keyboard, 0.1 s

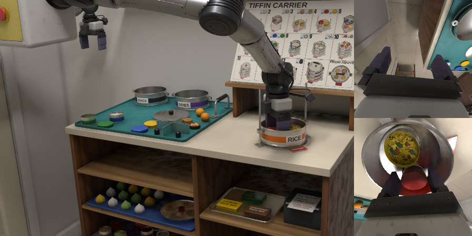R 282 486 1407, 0 100 0, 25 0 -97, 65. L -371 293 2042, 0 100 0, 80 0 -60, 94. Base. Camera 532, -2 29 96, 100 5 0

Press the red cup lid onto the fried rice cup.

R> r1 z9
